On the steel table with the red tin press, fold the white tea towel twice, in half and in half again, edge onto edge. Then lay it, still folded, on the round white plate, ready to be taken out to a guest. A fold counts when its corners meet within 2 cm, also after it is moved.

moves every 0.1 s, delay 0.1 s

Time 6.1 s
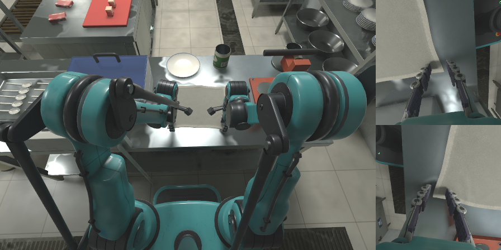C562 R547692352500600500503500600040e547556285 L486692352500600500497500400040e469558285

R500504500 L500504500
R500503502500500500492 L500503501500500500492
R500502503 L500502503
R500501504500500500485 L500501504500500500484
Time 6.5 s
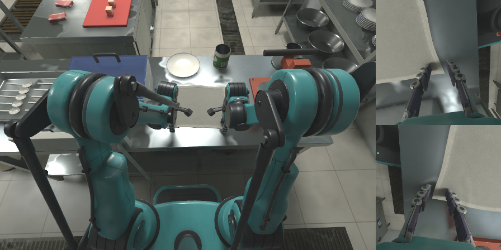C562 R547694352500600500503500600039e547557287 L486694353500600500497500400040e469559287

R500500504 L500500505
R500501505499500500490 L500501505500500500490
R500501505 L500501505
R500501505500500500492 L500501505500500500492
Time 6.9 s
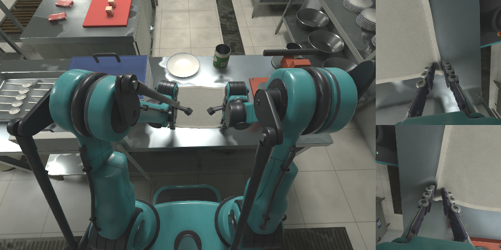C562 R547694354500600500503500600016e547557288 L486694354500600500497500400016e470559288

R500501505500500500500 L500501505
R500501504 L500501505
R500501504 L500501504
L500501503
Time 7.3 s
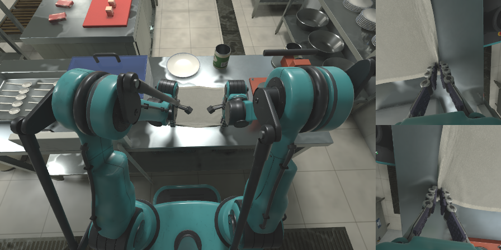C562 R547694355500600500503500600008e547558290 L486694356500600500496500400008e470560289

R500501502
hold
hold
hold
